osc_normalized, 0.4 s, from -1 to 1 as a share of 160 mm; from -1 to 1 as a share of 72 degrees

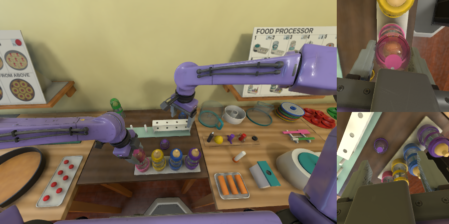R 443 -74 253, 1 0 -100, -70 -72 0, 78. L 328 124 159, -2 -23 -97, -99 12 -1, 56. Base. Camera 127 -4 642, 68 -2 -74, -4 -100 0

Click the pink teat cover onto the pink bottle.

[0.000, 0.000, 0.000, 0.000, 0.000, 0.000, -0.66, -0.001, 0.001, 0.109, 0.000, 0.000, 0.000, 0.09, 0.000, 0.000, 0.000]
